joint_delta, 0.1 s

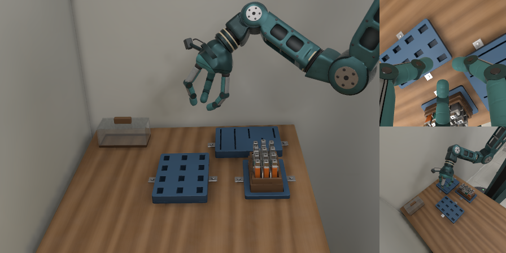R joints -16 16 103 40 -78 130, 510 221 169, 21 23 -95, -30 -91 -28, 31, tips 0 -24 152, 20 12 153, -20 12 152. Torso joints 732. Base. Camera -398 1017 686, 69 -57 -44, -66 -75 -6

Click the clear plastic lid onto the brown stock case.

R505549431535575477499t500500499i499500499m499500499 B500500500
